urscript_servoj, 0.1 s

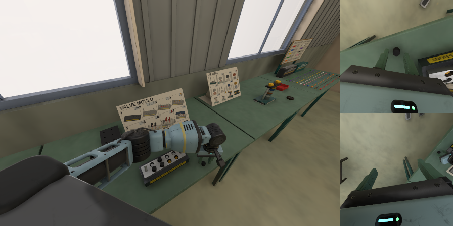R joints 140 75 -92 114 -67 115 -135, 344 -392 402, 0 0 -100, 0 100 0, 110. L joints 79 1 -77 67 61 -90 83, 493 -34 36, -1 0 -100, -34 94 1, 41. Torso joints 484. Base. Head 20 38. Camera 138 30 599, 74 27 -61, 34 -94 0
servoj([2.4450, 1.3015, -1.5972, 1.9944, -1.1739, 1.9988, -2.3636]) # right
rq_move(0) # right
servoj([1.3729, 0.0130, -1.3517, 1.1614, 1.0682, -1.5718, 1.4450]) # left
rq_move(160) # left
set_torso([0.484])
set_base([0.000, 0.000, 0.0000])
set_head([0.3504, 0.6621])

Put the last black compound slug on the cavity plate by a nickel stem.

servoj([1.3570, 0.0076, -1.3591, 1.1400, 1.0556, -1.5495, 1.4348]) # left
